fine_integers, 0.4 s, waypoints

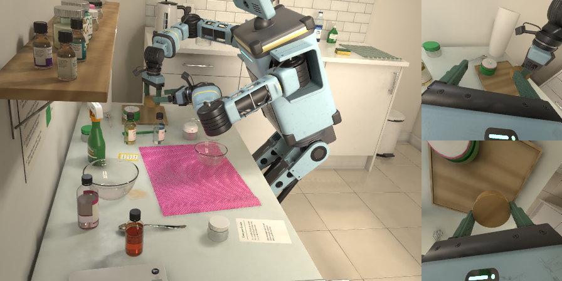R 523 -232 65, 0 0 -100, 55 -83 0, 74. L 497 -58 145, 83 -49 -26, -50 -87 1, 100. Base. Camera 648 1534 714, -21 -88 -43, -98 18 10
52334,-23194,6506,30055,9100,50,7407,49746,-5791,14529,21913,-5735,16701,9957,0,0,0

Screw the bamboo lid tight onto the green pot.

55813,-20566,10307,30096,9054,-145,6440,49719,-5772,14516,21969,-5708,16626,9957,4,-10,1
